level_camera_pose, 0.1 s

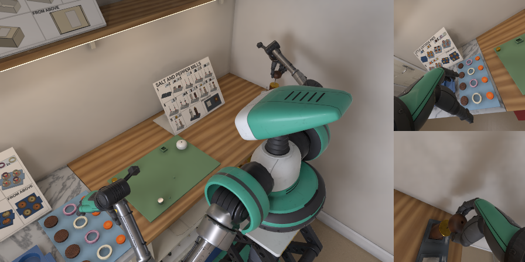R 460 833 1469, 0 100 2, 80 -1 59, 45, tips 15 15 124, 24 75 126, 6 76 125, -10 43 56, -22 42 51. L -296 798 521, 0 100 0, 88 0 -47, 96, tips 15 12 123, 21 -106 124, 4 -106 125, -13 -107 122, -28 -104 102. Base. Camera 1037, 0 65 76, 100 0 0
R615708617500600502580499559045t500500500i500500500m500500500r500500500l500500500 L426700380500600500588500453096t500500500i500500500m500500500r500500500l500500500 B500500500

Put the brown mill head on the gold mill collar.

R614709618500600502580498559030t503530493i498484497m500486496r500500501l501500500
